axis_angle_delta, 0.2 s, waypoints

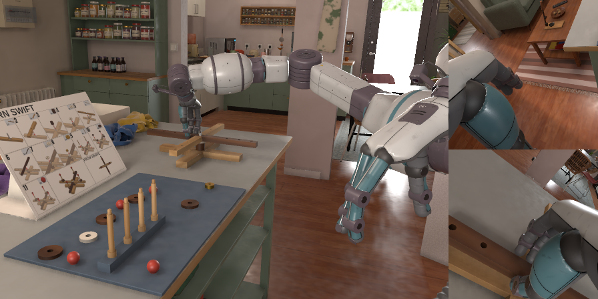R 448 -946 942, -5 0 -100, -73 -68 3, 32, tips 22 33 153, 34 86 154, 10 86 155. L 585 137 1090, 0 0 -100, -100 0 0, 119, tips 21 14 152, 30 -130 154, 6 -130 154. Base. Camera 1025 494 1331, -43 -86 -28, -90 44 3

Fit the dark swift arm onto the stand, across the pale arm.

right position: 1.0 1.2 2.3; rotation: -0.35 -0.04 0.93 0.3; gripper: 4.3; thumb: 0.0 -0.7 0.0; index: -0.1 0.5 0.0; middle: -0.1 0.3 -0.1
left position: 0.0 0.1 0.0; rotation: -1.00 -0.09 -0.02 0.1
